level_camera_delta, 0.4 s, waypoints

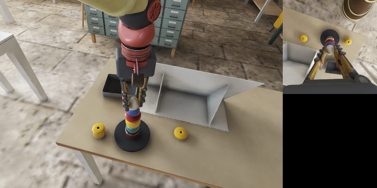R 0 377 304, 0 100 0, -99 0 -12, 29. Camera 604, 5 74 67, 100 -6 0

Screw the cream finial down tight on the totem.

R501500502500603499494
